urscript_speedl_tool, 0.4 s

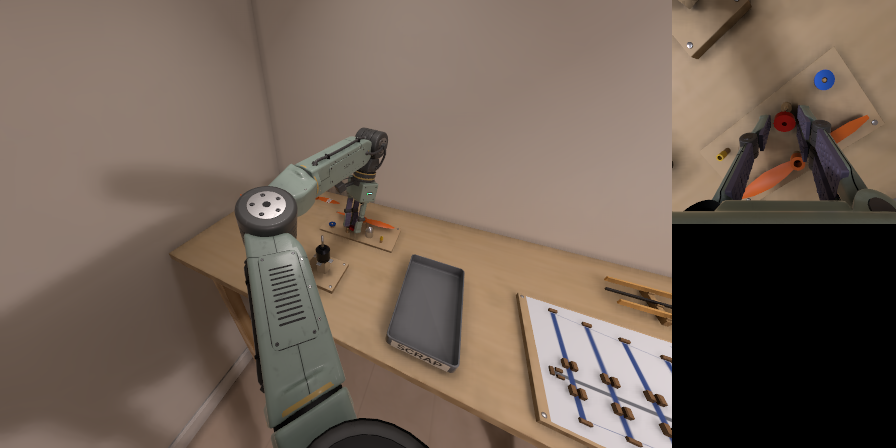R 57 429 562, -14 98 -14, -44 7 90, 34. Base. Head 18 37. Camera 462, 0 61 80, 100 0 0

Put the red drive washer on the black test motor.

speedl(in_tool([0.000, 0.000, 0.000, -0.02, -0.01, 0.00]), a=5)
rq_move(217)
set_base([0.000, 0.000, 0.000])
set_head([0.00, 0.00])
